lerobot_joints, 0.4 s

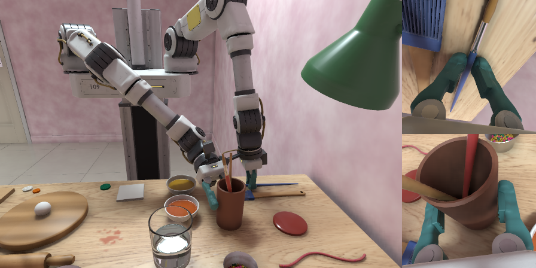R joints -29 98 44 54 21 -46 124, 518 275 57, 82 37 -44, 42 -91 0, 60. L joints 26 62 -1 102 -29 13 -88, 390 375 14, 0 14 -99, -100 -1 0, 6. Torso joints 715. Camera 956 171 380, -93 9 -35, 9 100 1
{"right_j1.pos": -29.3, "right_j2.pos": 98.4, "right_j3.pos": 43.8, "right_j4.pos": 54.3, "right_j5.pos": 21.1, "right_j6.pos": -46.3, "right_j7.pos": 124.1, "right_grip.pos": 83, "left_j1.pos": 26.5, "left_j2.pos": 62.4, "left_j3.pos": -0.8, "left_j4.pos": 102.5, "left_j5.pos": -29.2, "left_j6.pos": 13.2, "left_j7.pos": -87.9, "left_grip.pos": 9, "t1.pos": 715.3}

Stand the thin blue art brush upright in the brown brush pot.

{"right_j1.pos": -29.3, "right_j2.pos": 98.4, "right_j3.pos": 43.7, "right_j4.pos": 54.3, "right_j5.pos": 21.1, "right_j6.pos": -46.4, "right_j7.pos": 124.0, "right_grip.pos": 70, "left_j1.pos": 28.0, "left_j2.pos": 53.8, "left_j3.pos": 1.1, "left_j4.pos": 107.9, "left_j5.pos": -29.1, "left_j6.pos": 16.7, "left_j7.pos": -89.1, "left_grip.pos": 5, "t1.pos": 715.2}
